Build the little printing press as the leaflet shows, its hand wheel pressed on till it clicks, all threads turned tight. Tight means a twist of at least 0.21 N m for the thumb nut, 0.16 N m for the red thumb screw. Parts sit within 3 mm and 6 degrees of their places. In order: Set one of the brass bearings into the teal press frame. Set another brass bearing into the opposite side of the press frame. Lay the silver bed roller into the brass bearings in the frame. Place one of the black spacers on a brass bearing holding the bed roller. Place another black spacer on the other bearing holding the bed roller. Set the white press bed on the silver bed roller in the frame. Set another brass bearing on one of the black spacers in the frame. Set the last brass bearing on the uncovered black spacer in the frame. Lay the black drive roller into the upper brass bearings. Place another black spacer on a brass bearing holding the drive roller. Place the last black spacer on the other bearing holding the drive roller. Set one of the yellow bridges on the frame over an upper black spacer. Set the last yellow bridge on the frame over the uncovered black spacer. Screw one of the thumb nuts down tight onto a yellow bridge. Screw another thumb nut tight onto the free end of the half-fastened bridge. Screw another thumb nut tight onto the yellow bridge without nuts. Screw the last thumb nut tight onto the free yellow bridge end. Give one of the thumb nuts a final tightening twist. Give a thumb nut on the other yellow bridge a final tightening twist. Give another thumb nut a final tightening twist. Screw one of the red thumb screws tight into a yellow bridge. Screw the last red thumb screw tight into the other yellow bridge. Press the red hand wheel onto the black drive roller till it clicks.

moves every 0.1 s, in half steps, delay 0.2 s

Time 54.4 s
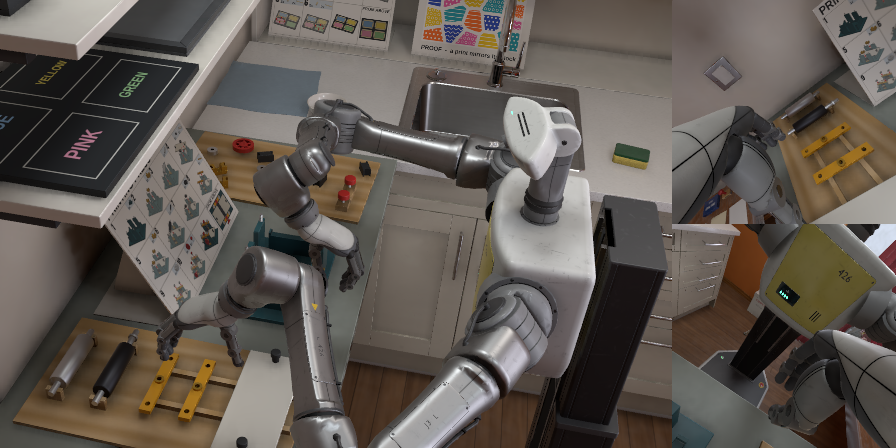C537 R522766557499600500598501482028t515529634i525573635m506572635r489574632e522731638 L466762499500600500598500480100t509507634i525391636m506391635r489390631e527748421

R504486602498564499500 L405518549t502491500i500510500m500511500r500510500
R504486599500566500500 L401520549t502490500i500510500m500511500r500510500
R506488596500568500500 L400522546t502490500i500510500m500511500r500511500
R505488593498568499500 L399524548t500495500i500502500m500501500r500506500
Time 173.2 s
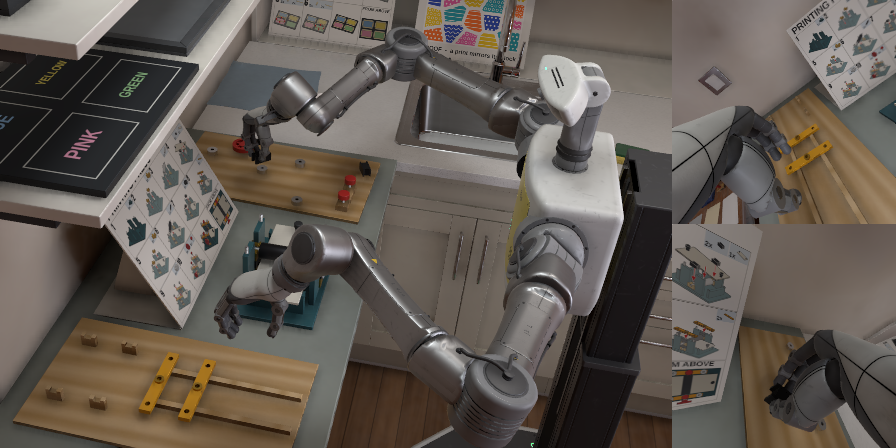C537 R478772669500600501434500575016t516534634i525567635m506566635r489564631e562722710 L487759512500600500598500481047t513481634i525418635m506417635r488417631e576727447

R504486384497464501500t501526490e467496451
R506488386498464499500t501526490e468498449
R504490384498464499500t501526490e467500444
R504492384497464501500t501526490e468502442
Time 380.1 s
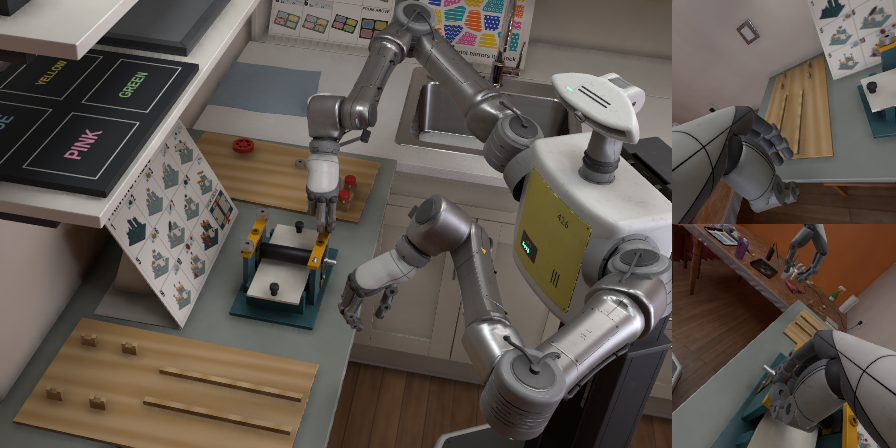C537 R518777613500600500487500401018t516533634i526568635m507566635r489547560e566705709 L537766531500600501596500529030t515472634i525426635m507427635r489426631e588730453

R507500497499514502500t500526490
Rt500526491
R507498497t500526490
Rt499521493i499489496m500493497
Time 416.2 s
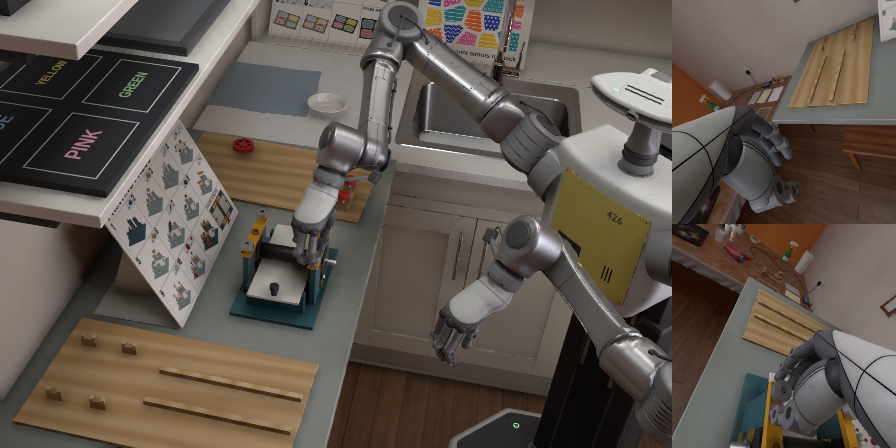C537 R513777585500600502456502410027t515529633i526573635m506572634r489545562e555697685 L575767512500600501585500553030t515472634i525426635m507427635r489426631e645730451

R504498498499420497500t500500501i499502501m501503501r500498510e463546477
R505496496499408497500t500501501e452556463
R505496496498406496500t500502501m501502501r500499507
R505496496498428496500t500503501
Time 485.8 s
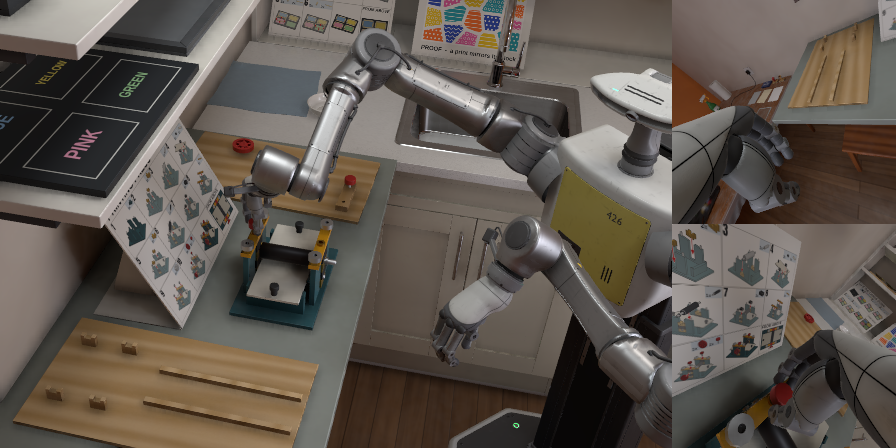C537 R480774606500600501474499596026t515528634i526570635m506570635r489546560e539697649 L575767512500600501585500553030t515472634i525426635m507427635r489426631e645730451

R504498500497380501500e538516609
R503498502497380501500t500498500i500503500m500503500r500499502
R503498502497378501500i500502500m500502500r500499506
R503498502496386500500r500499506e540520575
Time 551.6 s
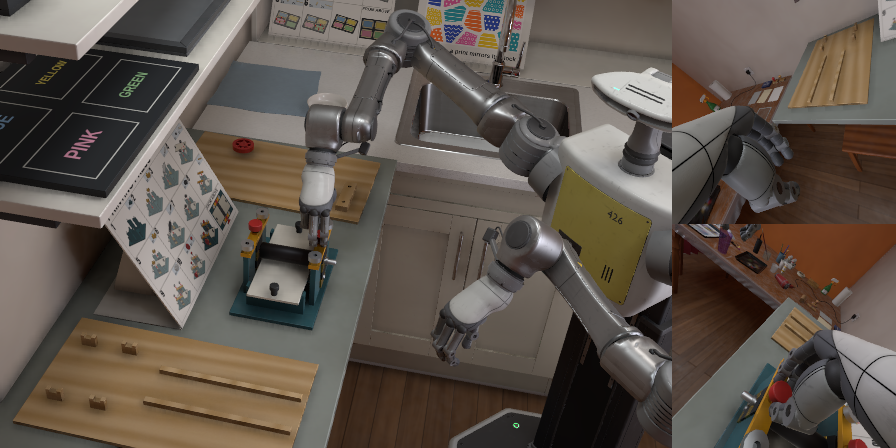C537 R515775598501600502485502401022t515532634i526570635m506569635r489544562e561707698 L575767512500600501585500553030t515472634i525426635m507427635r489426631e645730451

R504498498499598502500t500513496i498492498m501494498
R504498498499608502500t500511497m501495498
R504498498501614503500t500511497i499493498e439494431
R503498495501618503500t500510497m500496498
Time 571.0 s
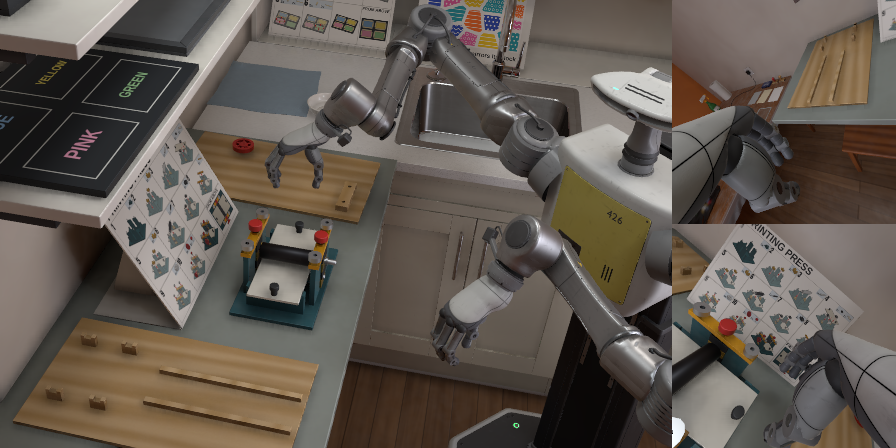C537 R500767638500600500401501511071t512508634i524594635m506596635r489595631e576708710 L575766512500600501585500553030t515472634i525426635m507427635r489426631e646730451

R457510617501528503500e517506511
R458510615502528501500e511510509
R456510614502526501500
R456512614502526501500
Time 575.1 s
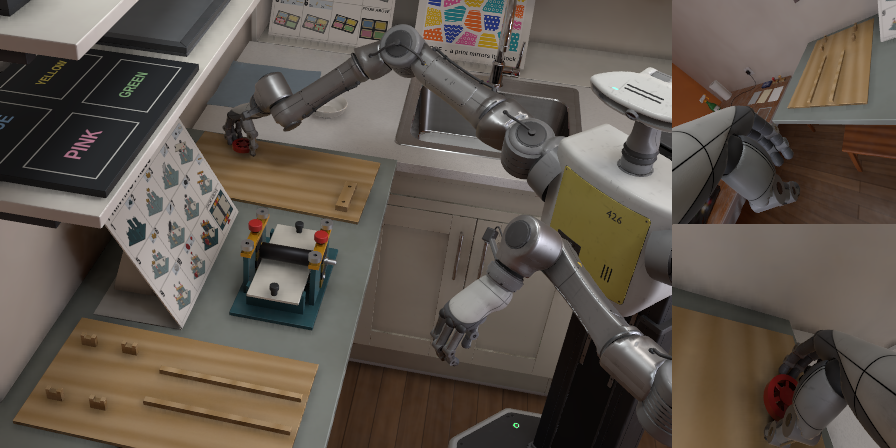C537 R463805731500600500431500572064t512510634i525590635m506591635r489591631e563717703 L575766512500600500585500553030t515472634i525426635m507427635r489426631e646730451

Rt501504500i500495500m500495500r500495500
Rt501504500i500495500m500495500r500495500
Rt500499500i500495500m500500499r500495500
Ri500499500r500495500
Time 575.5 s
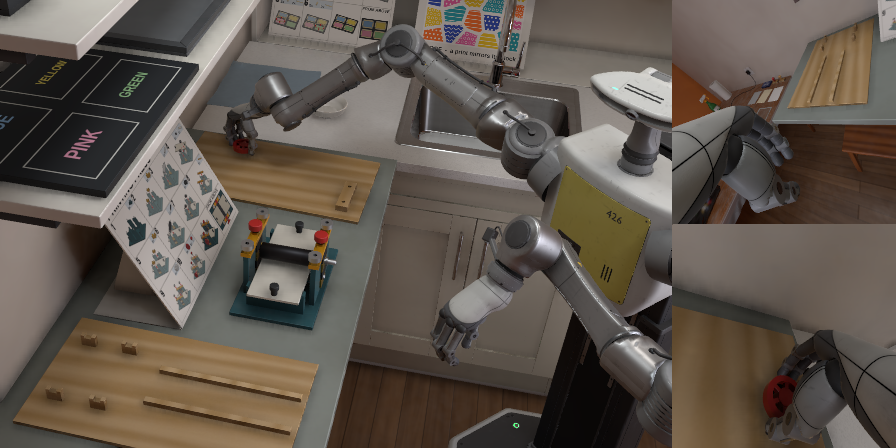C537 R463805731500600500431500572053t513515634i525583635m506585636r489584631e563717703 L575766512500600500585500553030t515472634i525426635m507427635r489426631e646730451

Rt501518498i499493499m500494499r500496500
Rt503537492i499484496m500489498
Rt505547485i498475493m500485497
Rt505545485m500484496r500492498
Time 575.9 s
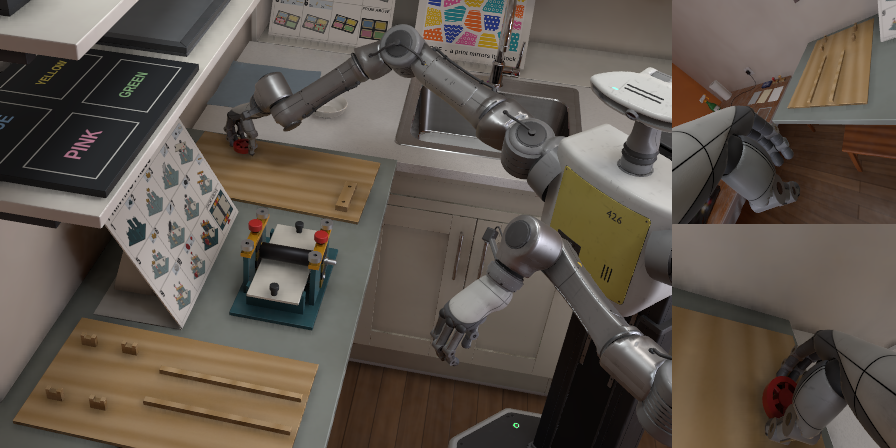C537 R463805731500600500431500572053t513514634i525580635m506584635r489579631e563717703 L575766512500600500585500553030t515472634i525426635m507427635r489426631e646730451

Rt505546484i497473492m500481495
Rt505545484
Rt505546484
Rt505546483m500482495
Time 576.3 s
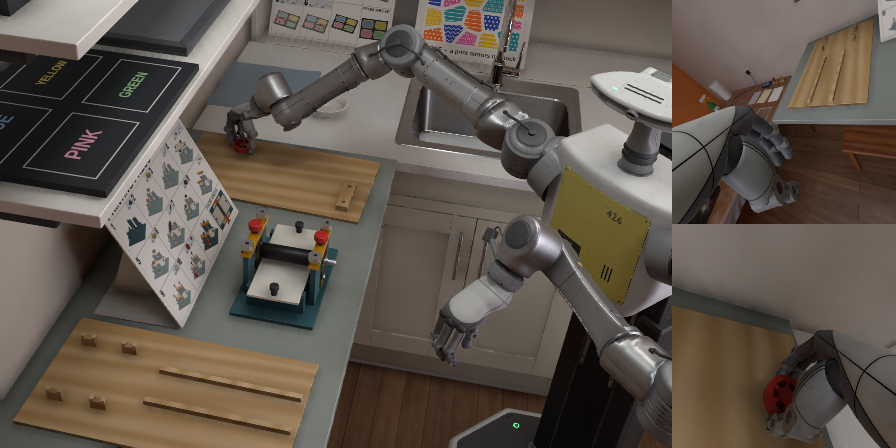C537 R463805731500600500431500572048t513518634i525580635m506584635r488578631e563717703 L575766512500600500585500553030t515472634i525426635m507427635r489426631e646730451

R503496499501500498500t505546483
Rt505546483
Rt505546483
Rt505546484
Rt505546484
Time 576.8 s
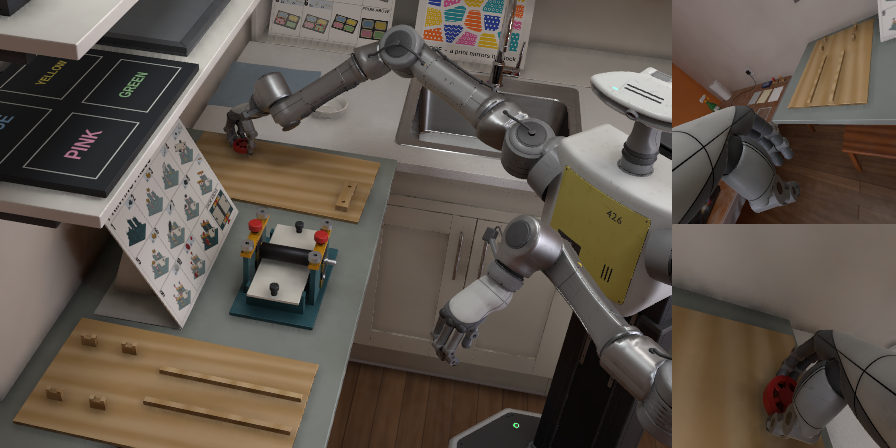C537 R462805731501600500431500572047t513518634i525579635m507584635r488577631e562717703 L575766512500600500585500553030t515472634i525426635m507427635r489426631e646730451

Rt505546484
R504496500t504546483
Rt504546483
Rt504546484
Rt504546484
Rt504546484
R503494499t504546484
R503482499t504546484
R504466498t504546484
R507438497t504546484
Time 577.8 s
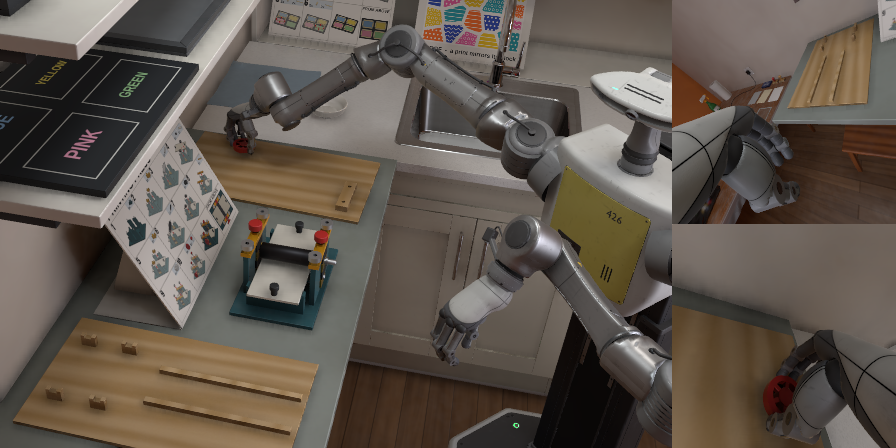C537 R463805732501600500431500572047t513518634i525579635m507583635r488577631e563717703 L575766512500600500585500553030t515472634i525426635m507427635r489426631e646730451

R515412495t504546484
R540402492t504546484
R565406487t504546484
R586416483t504546484
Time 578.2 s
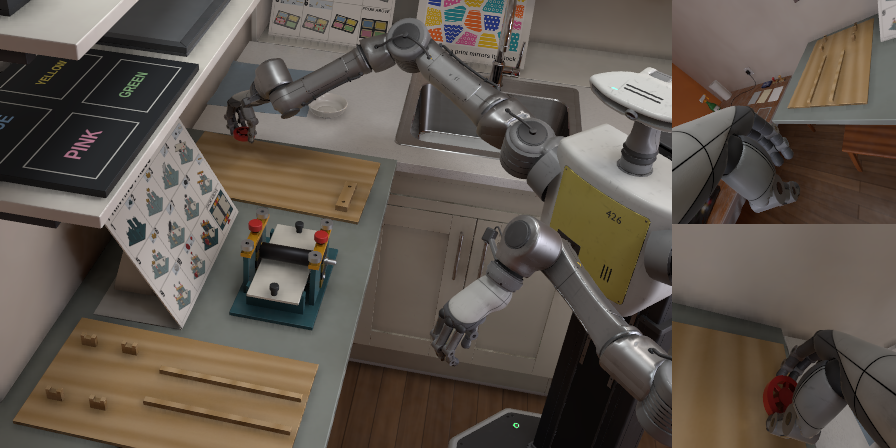C537 R463793731500600500431500572047t513518634i525579635m507583635r488577631e567714706 L575767512500600500585500553030t515472634i525426635m507427635r489426631e646730451

R595426480t504546484
R598434479t504546484e593496540
R598442479t504546484e589502535
R590458481t504546484
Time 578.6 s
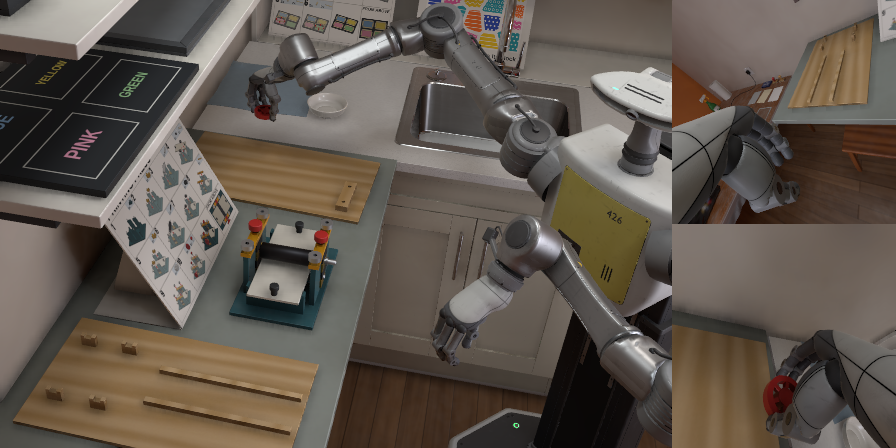C537 R480775728499600501431499572047t513518634i525579635m507583635r488577631e587708716 L575766512500600501585500553030t515472634i525426635m507427635r489426631e646730451

R576474484t504546484
R550492489t504546484
R526506493t504546484
R511508497t504546484
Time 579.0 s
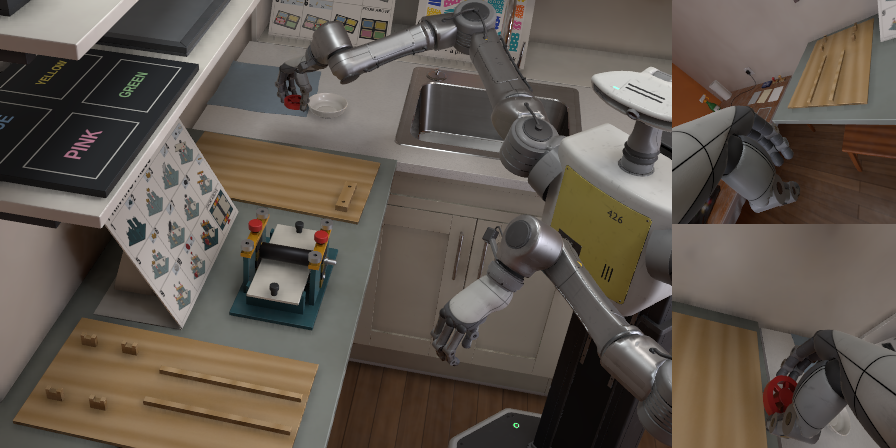C537 R498765725499600501431499572047t513518634i525579635m507583635r488577631e605708723 L575766512500600501585500553030t515472634i525426635m507427635r489426631e646730451

R506502499t504546484
Rt503546484
Rt503546484r501494499
Rt503546484
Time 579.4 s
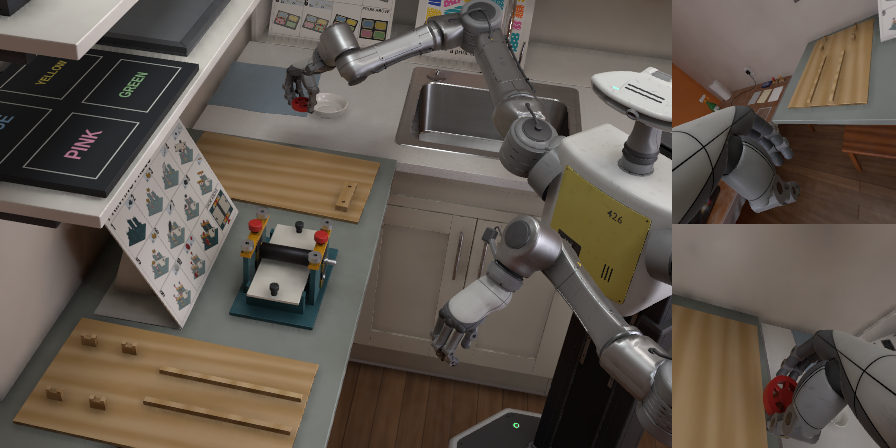C537 R501767724500600500431500572047t513518634i525579635m507583635r488577631e608708723 L575767512500600500585500553030t515472634i525426635m507427635r489426631e646730451

R503490499t503546484 L503492499
R503478499t503546484r500493498e496484500 L503478499e497484501
R503464499t503546484e497466501 L503464499e497468501
R503452499t503546484e496454500 L504452500e497456501
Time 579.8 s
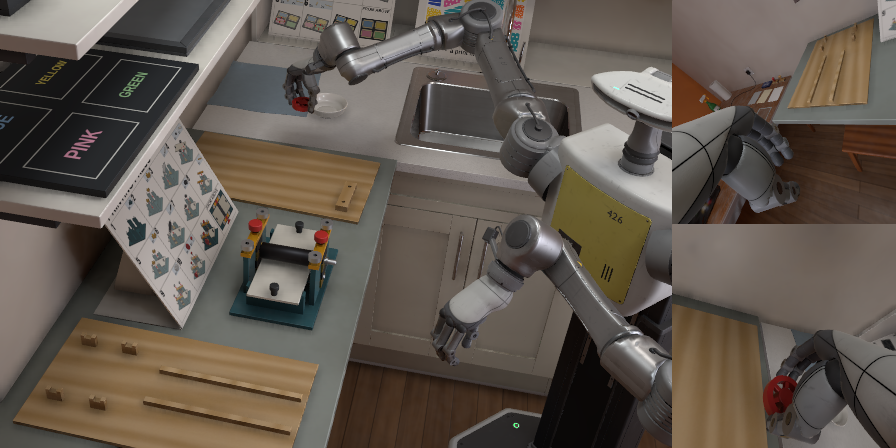C537 R501766724501600500431500572047t513518634i525579635m507583635r489577631e608708723 L575766512500600501585500553030t515472634i525426635m507427635r489426631e646730451

R504444500t503546484e497454498 L506446499e497452501
R504446500t503546484r501494499e497456498 L504448498e497454501
R503454499t503546484e496458500 L503456499e497460501
R501454498t503546484e496456500 L503456499e496458502
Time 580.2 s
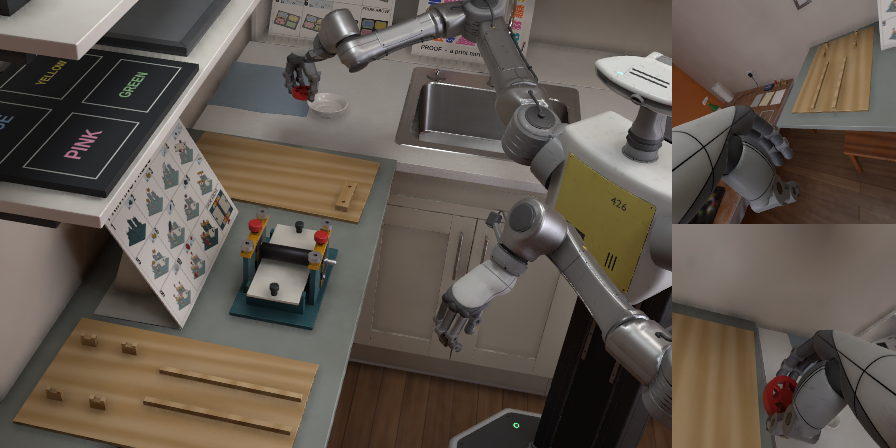C537 R501757724500600500431500572047t513518634i525579635m507583635r488577631e608700723 L575756512500600500585500553030t515472634i525426635m507427635r489426631e646721451

R504452498t503546484r500493498e497454498 L503454499e497456501
R506456499t503546484e498458499 L503458499e497460501
R504458500t503546484e497462501 L504460500e497462501
R503454499t503546484e496458500 L504456500e497458501
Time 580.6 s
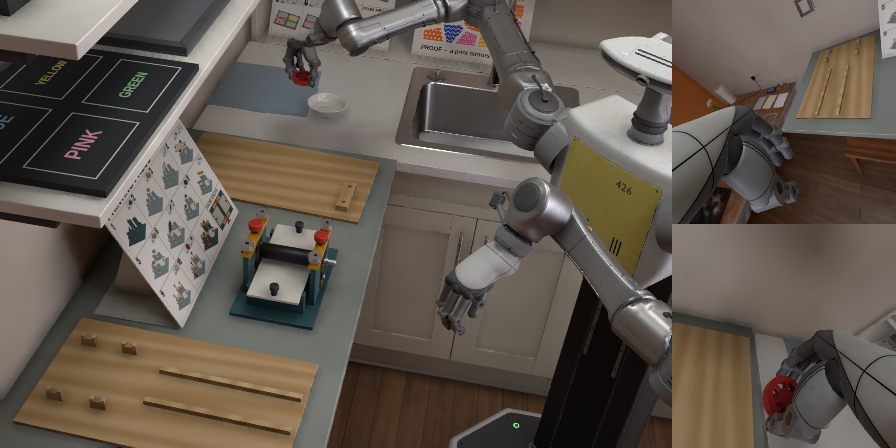C537 R501747724501600500431500572047t513518634i525579635m507583635r489577631e608690723 L575747512500600500585500553030t515472634i525426635m507427635r489426631e646711451

R503454499t503546484e496456500 L503454499e497456501
R503456499t503546484r501494499e496456500 L503458499e497458501
R503464499t503546483e496454500 L504468498e498466499
R504478498t503546483m499482494e496470500 L504480498e500480500
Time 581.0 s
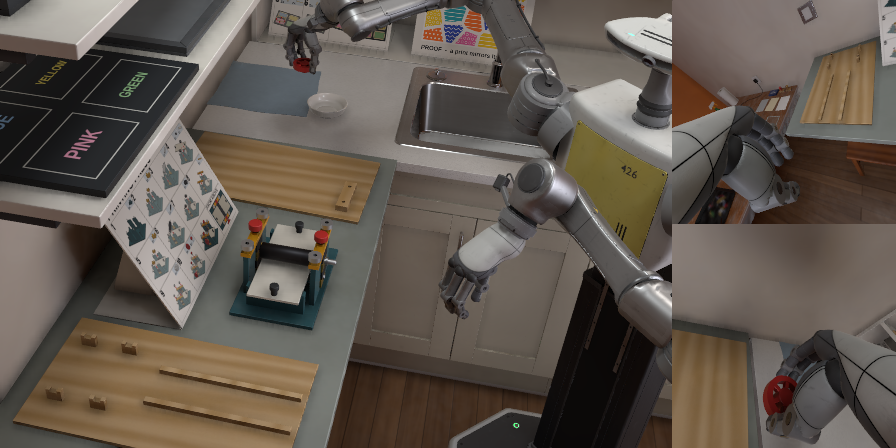C537 R501738724501600500431500572047t513518634i525579635m507583635r489577631e608682723 L575738512500600500585500553030t515472634i525426635m507427635r489426631e646702451

Rt503546484r500493498e498488499
Rt503546484
Rt503546484
Rt503547484m500482495r501494499
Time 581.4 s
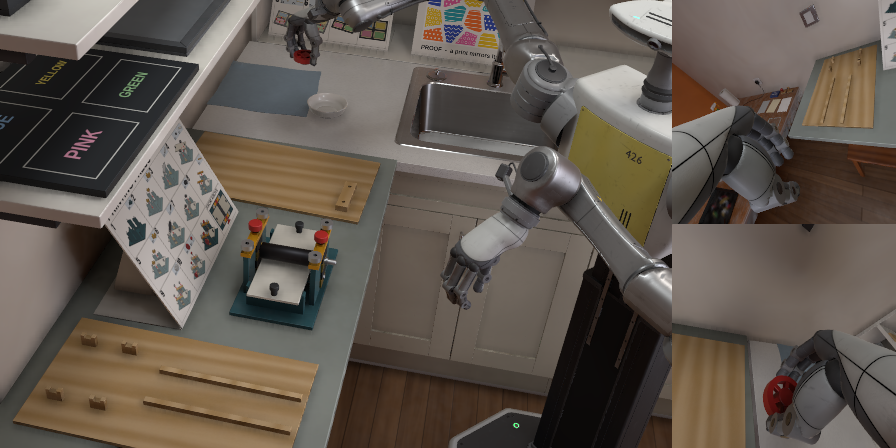C537 R501733724501600500431500572047t513518634i525579635m506583635r489577631e608675723 L575733512500600501585500553030t515472634i525426635m507427635r489426631e646697451

Rt503547484
R507498493499498502500t503547484
R513500480501496503500t503546484
R524506461502490508500t503546484
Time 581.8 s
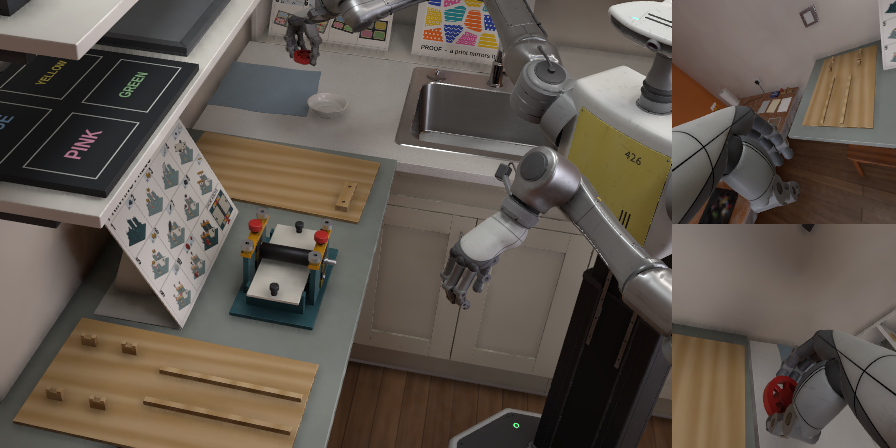C537 R501733724500600500431500572047t513518634i525579635m506583635r489577631e608675723 L575733512500600500585500553030t515472634i525426635m507427635r489426631e646697451

R537516438505480515500t503546484
R547526418506470520500t502546484e553514510
R553532408508464524500t502546484e559520511
R555538405511460528500t502546484
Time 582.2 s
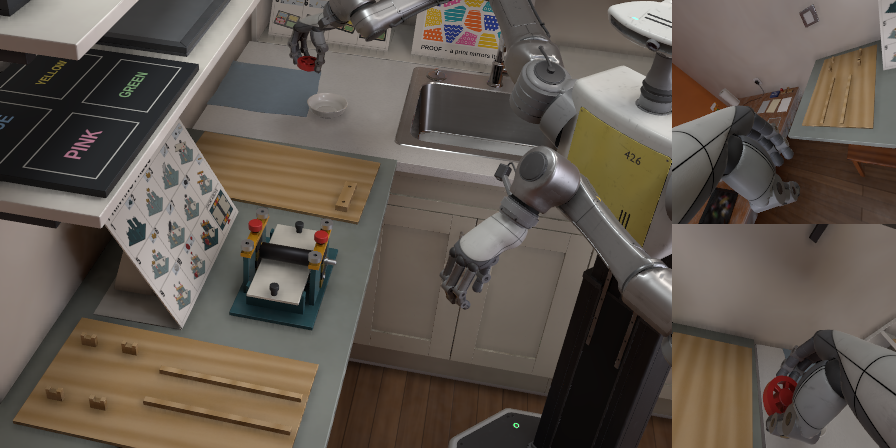C537 R505736716494600502425494566047t513518634i525579635m506583635r489577631e614675724 L575733512500600500585500553030t515472634i525426635m507427635r489426631e646697451

R553542404515458528500t502547484e543506503
R551544404516456527500t502546484e523492498
R551546404519454526500t502546484e502488497
R550546406522456528500t502546484e476486497
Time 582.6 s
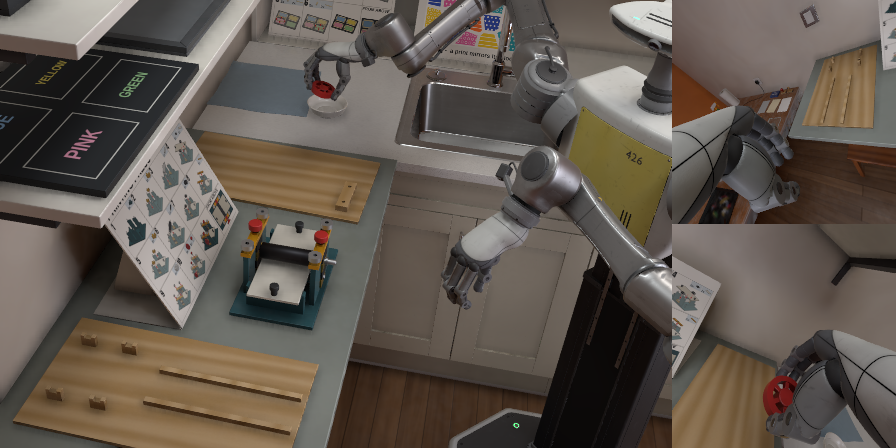C537 R515743696473596508413473542047t513518634i525579635m506583635r489577631e625678726 L575733512500600500585500553030t515472634i525426635m507427635r489426631e646697451

R551548407525456528500t502546484e440482493
R550550409529458525500t502546484e395478486
R547550409532458525500t502546484e348486471
R544550407534460524500t502546484e311512455
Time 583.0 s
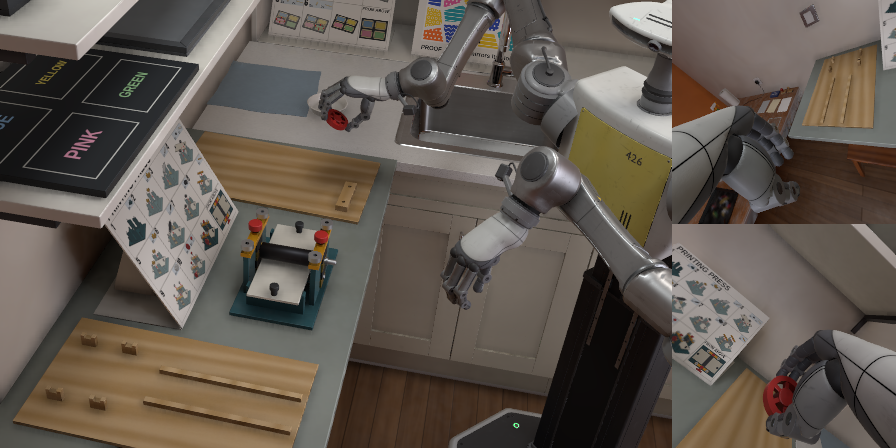C537 R524752676451586512414450506047t513518634i525579635m506583635r489577631e621675725 L575733512500600501585500553030t515472634i525426635m507427635r489426631e645697451

R544550407536462525500t502546484e297552439
R544552407539464524500t502546484e310594430
R546552408542468524500t502546484e344632428 L504498500
R547552409543472525500t502546484e383654434
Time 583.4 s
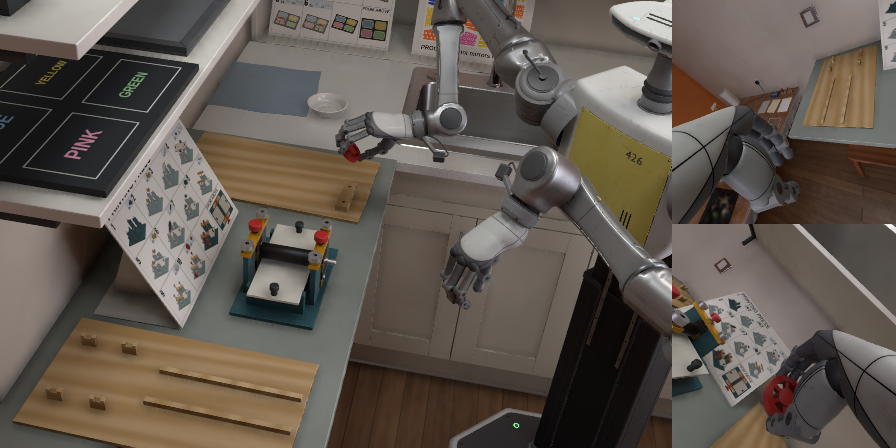C537 R533762657431571515429437468047t513518634i525579635m506583635r489577631e584678716 L575733512500600500585500553030t515472634i525426635m507427635r489426631e645697451

R547552409546474524500t502546484e421660438 Le497502501
R546550408548476525500t502546484e451656443
R541550408549478524500t502546484e476648445
R540550407549482524500t502546484e492642448
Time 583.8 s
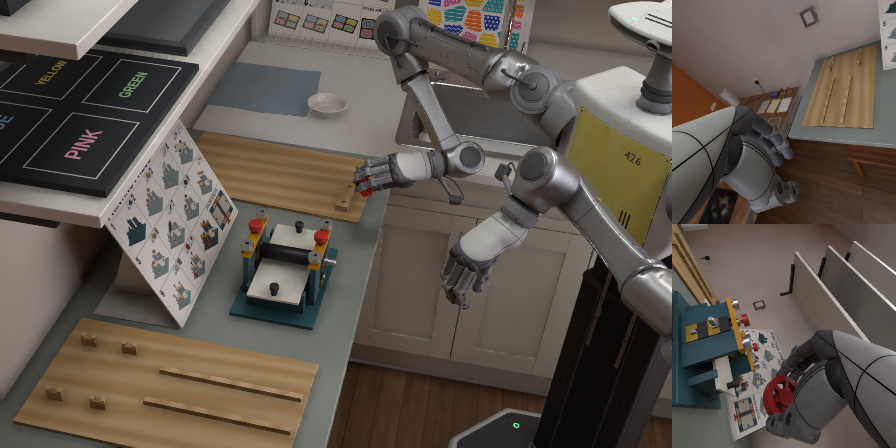C537 R542772638416551517451442435047t513518634i525579635m506583635r489577631e558708702 L575733512500600500585500553030t515472634i525426635m507427635r489426631e645697451

R538548406551484525500t501546484e507634448
R534548405552486523500t501546484e520624449
R527548404552488523500t501546484e529614450
R513546404548492521500t501546484e534602450
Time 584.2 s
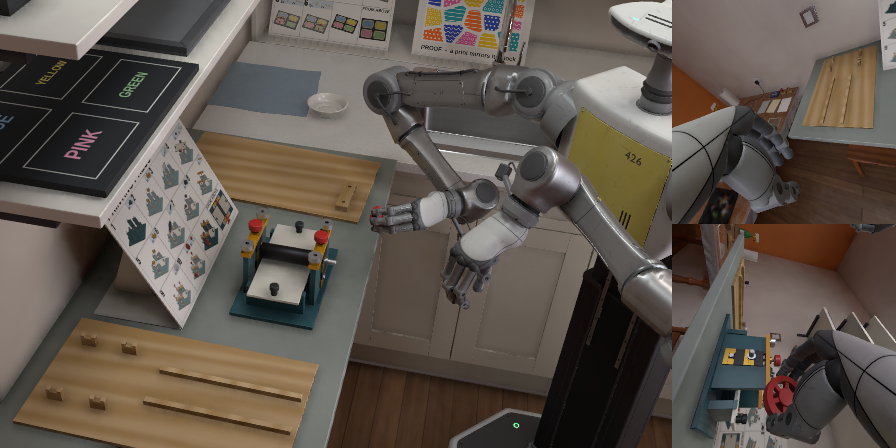C537 R550782618406528520470463412047t513518634i525579635m506583635r489577631e555740690 L575733512500600501585500553030t515472634i525426635m507427635r489426631e645697451

R488540407545494519500t501546484e529578454
R460530428535496512500t501546484e506536464
R440516464517496506500t501546484
R438504494t501546484i498475493
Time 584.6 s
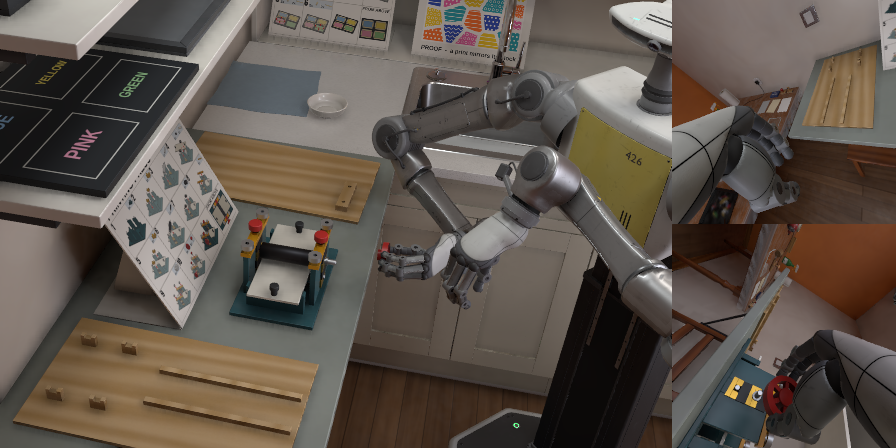C537 R551791598402504522478493403047t513518634i525579635m506583635r489577631e562763679 L575733512500600500585500553030t515472634i525426635m507427635r489426631e645697451

R452500508501498498500t501546484
R474496507t501546484
Rt501546484
R500498500t501546484
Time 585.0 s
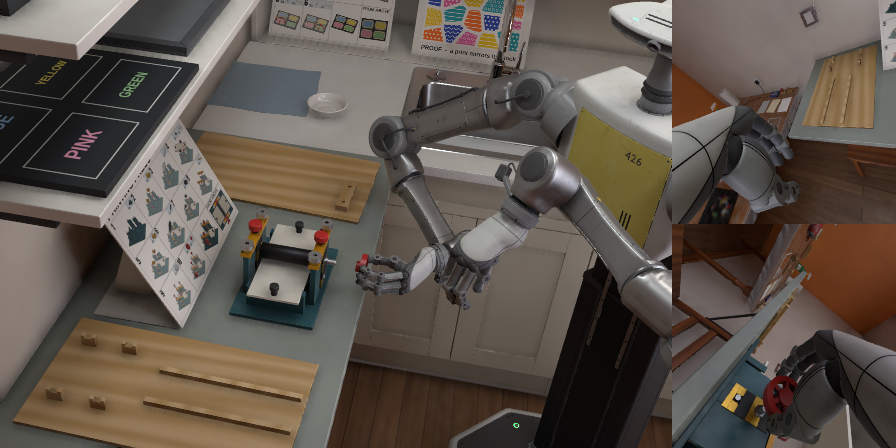C537 R540794593402499521479500402047t513518634i525579635m506583635r489577631e559760678 L575733512500600501585500553030t515472634i525426635m507427635r489426631e645697451

Rt501546484
Rt501546484
Rt501546484
Rt501546484
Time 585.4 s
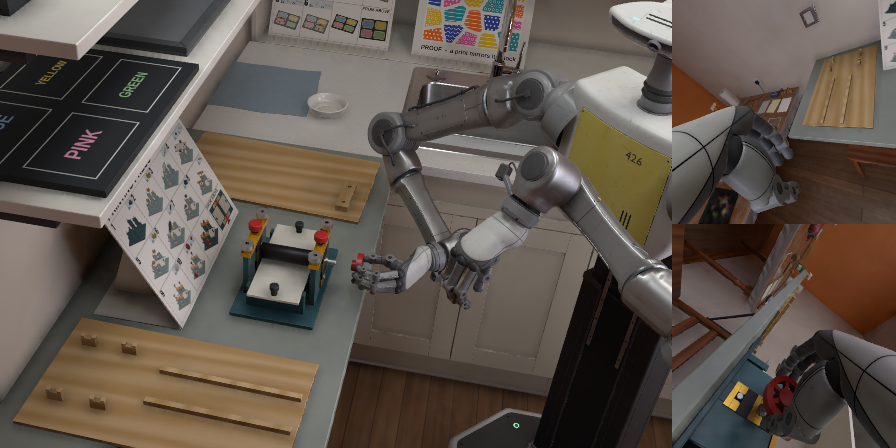C537 R538793594402500520480501402047t513518634i525579635m506583635r489577631e559759679 L575733512499600501585500553030t515472634i525426635m507427635r489426631e645697451

Rt501546484
R502500501t501546484
Rt501546484
Rt501546484
Rt501546484
Rt501546484
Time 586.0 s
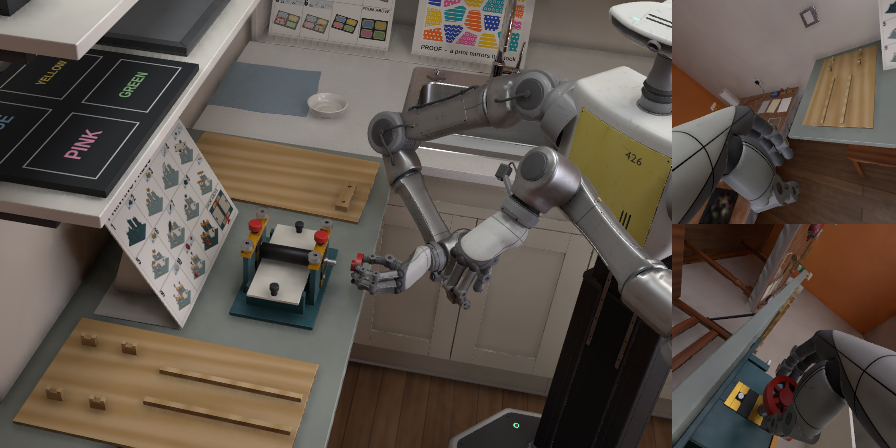C537 R538794594402500520480501402047t513518634i525579635m506583635r489577631e559759679 L575733512500600501585500553030t515472634i525426635m507427635r489426631e645697451

R500498500t501546484
R494496499t501546484
R486496500t501546484
R482496503501500498500t501546483m500482494
R478496505t501546484
R478496505t501546484
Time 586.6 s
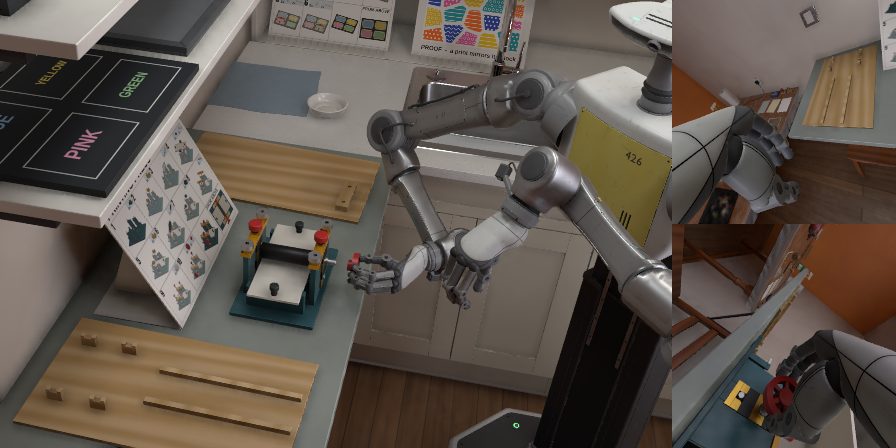C537 R535794594402500520480501402047t513518634i525579635m506583635r489577631e558758679 L575733512500600501585500553030t515472634i525426635m507427635r489426631e645697451

R481498504t501547484
R483498504t501547484
R486498503t501547484
R489498503t501547484
